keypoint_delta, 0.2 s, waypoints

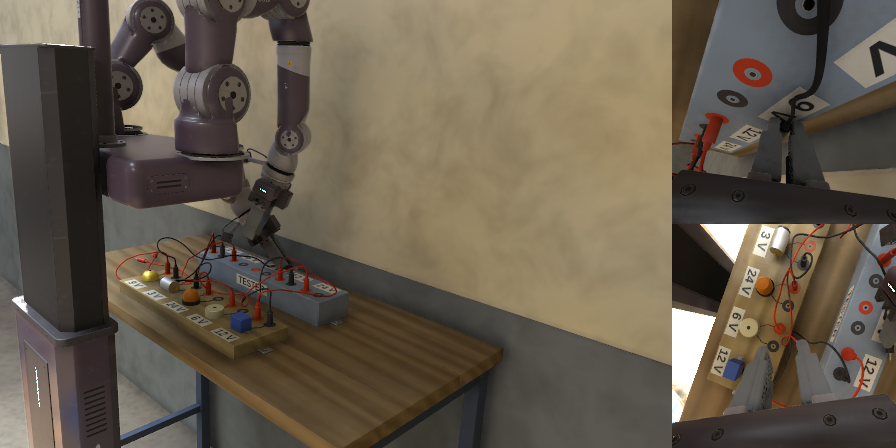R -167 322 1187, -38 92 9, 24 0 97, 27. L -114 450 1360, 59 79 -17, 29 0 96, 12. Base. Camera 1348, 1 25 97, 100 -5 0

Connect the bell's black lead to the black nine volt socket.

R501500500499500500499500500 L501482501496500488503500510 B500500500
